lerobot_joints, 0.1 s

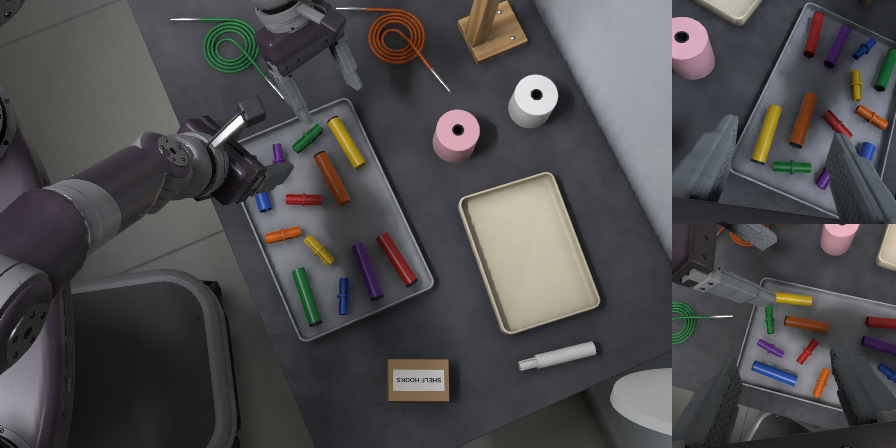R joints -53 0 82 62 112 -11 78, 370 158 225, 45 30 -84, 62 -78 5, 69. L joints 28 41 47 72 66 44 33, 466 247 142, 28 -57 -77, -87 -49 5, 70. Torso joints 824. Base. Camera 413 -212 1370, 3 23 -97, 99 -15 0
{"right_j1.pos": -53.2, "right_j2.pos": 0.2, "right_j3.pos": 82.0, "right_j4.pos": 62.3, "right_j5.pos": 112.2, "right_j6.pos": -11.3, "right_j7.pos": 78.5, "right_grip.pos": 73, "left_j1.pos": 28.3, "left_j2.pos": 41.3, "left_j3.pos": 46.8, "left_j4.pos": 72.1, "left_j5.pos": 65.8, "left_j6.pos": 44.2, "left_j7.pos": 33.4, "left_grip.pos": 74, "t1.pos": 824.4, "forward.pos": 0.0, "left.pos": 0.0, "turn_left.pos": 0.0}

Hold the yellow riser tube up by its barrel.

{"right_j1.pos": -56.2, "right_j2.pos": 1.6, "right_j3.pos": 89.9, "right_j4.pos": 48.8, "right_j5.pos": 104.8, "right_j6.pos": -13.5, "right_j7.pos": 91.5, "right_grip.pos": 73, "left_j1.pos": 27.3, "left_j2.pos": 49.8, "left_j3.pos": 42.8, "left_j4.pos": 66.5, "left_j5.pos": 63.8, "left_j6.pos": 46.5, "left_j7.pos": 29.6, "left_grip.pos": 74, "t1.pos": 821.5, "forward.pos": 0.0, "left.pos": 0.0, "turn_left.pos": 0.0}
